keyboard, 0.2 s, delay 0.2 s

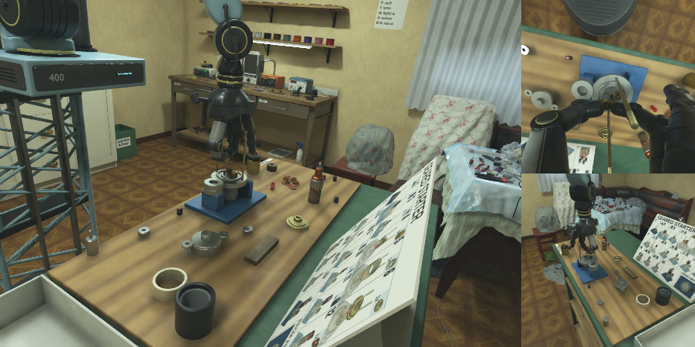R -61 279 763, 1 100 1, 37 -1 93, 9, tips 0 -18 158, 30 101 174, 0 14 160, -30 100 174. Base. Camera 426, 4 38 92, 100 -10 0

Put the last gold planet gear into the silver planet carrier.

> x9
